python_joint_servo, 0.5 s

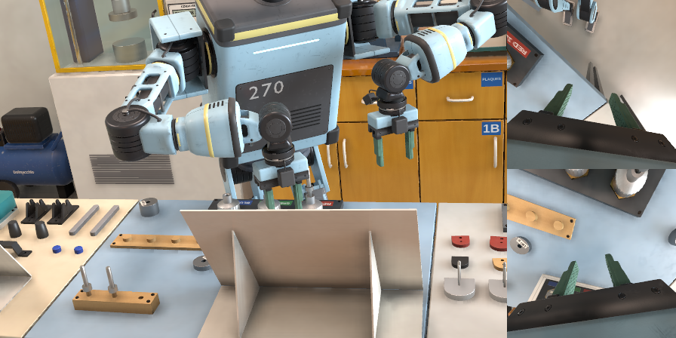R joints 98 36 -86 110 -101 90 -107, 445 -140 110, 0 0 -100, 1 100 0, 50. L joints 120 48 -114 138 -100 74 -90, 323 189 111, 0 0 -100, -1 100 0, 68. Torso joints 449. Base. Camera 1834 -556 862, -89 23 -41, 30 95 -12
right.servo_j([1.717, 0.635, -1.495, 1.919, -1.762, 1.577, -1.859])
right.gripper.move(0.050)
left.servo_j([2.093, 0.845, -1.990, 2.404, -1.740, 1.293, -1.573])
left.gripper.move(0.068)
torso.move(0.449)
base.move(0.000, 0.000, 0.000)

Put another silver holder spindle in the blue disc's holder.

right.servo_j([1.717, 0.635, -1.495, 1.918, -1.762, 1.576, -1.860])
left.servo_j([2.092, 0.846, -1.990, 2.403, -1.739, 1.293, -1.574])
base.move(-0.008, 0.018, -0.219)
